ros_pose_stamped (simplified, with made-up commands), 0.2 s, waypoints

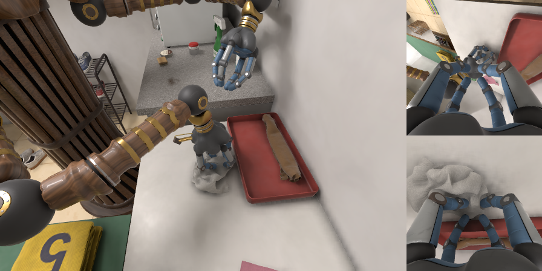R 727 -52 841, 26 7 -96, 42 89 18, 42, tips 0 -31 174, 31 0 175, 0 30 175, -31 0 175. L 697 113 1060, -20 -64 -74, 22 71 -67, 31, tips 0 25 179, 26 0 179, 0 -25 179, -25 0 179. Base. Camera 834 -445 1419, -26 62 -74, 94 33 -5
right_pose: {position: {x: 0.7274, y: -0.0520, z: 0.8413}, orientation: {x: 0.227, y: 0.965, z: 0.064, w: 0.118}}
right_gripper: {position: 0.0419}
right_thumb: {thumb_x: 0.0000, thumb_y: -0.0310, thumb_z: 0.1744}
right_index: {index_x: 0.0311, index_y: 0.0002, index_z: 0.1751}
right_middle: {middle_x: -0.0001, middle_y: 0.0305, middle_z: 0.1751}
right_ring: {ring_x: -0.0312, ring_y: -0.0003, ring_z: 0.1753}
left_pose: {position: {x: 0.6966, y: 0.1127, z: 1.0597}, orientation: {x: -0.138, y: -0.923, z: 0.356, w: 0.053}}
left_gripper: {position: 0.0311}
left_thumb: {thumb_x: 0.0000, thumb_y: 0.0254, thumb_z: 0.1790}
left_index: {index_x: 0.0257, index_y: 0.0002, index_z: 0.1788}
left_middle: {middle_x: 0.0002, middle_y: -0.0253, middle_z: 0.1790}
left_ring: {ring_x: -0.0253, ring_y: 0.0000, ring_z: 0.1788}
base: {forward: 0.0000, left: 0.0000, turn_left: 0.000}

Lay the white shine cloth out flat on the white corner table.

right_pose: {position: {x: 0.7269, y: -0.0538, z: 0.8395}, orientation: {x: 0.228, y: 0.965, z: 0.064, w: 0.117}}
right_gripper: {position: 0.0625}
right_thumb: {thumb_x: 0.0000, thumb_y: -0.0416, thumb_z: 0.1790}
right_index: {index_x: 0.0401, index_y: 0.0002, index_z: 0.1791}
right_middle: {middle_x: -0.0001, middle_y: 0.0405, middle_z: 0.1792}
right_ring: {ring_x: -0.0402, ring_y: -0.0003, ring_z: 0.1793}
left_pose: {position: {x: 0.6969, y: 0.1125, z: 1.0593}, orientation: {x: -0.138, y: -0.923, z: 0.356, w: 0.054}}
left_gripper: {position: 0.0312}
left_thumb: {thumb_x: 0.0000, thumb_y: 0.0248, thumb_z: 0.1793}
left_index: {index_x: 0.0262, index_y: 0.0001, index_z: 0.1788}
left_middle: {middle_x: 0.0001, middle_y: -0.0247, middle_z: 0.1791}
left_ring: {ring_x: -0.0255, ring_y: 0.0000, ring_z: 0.1788}
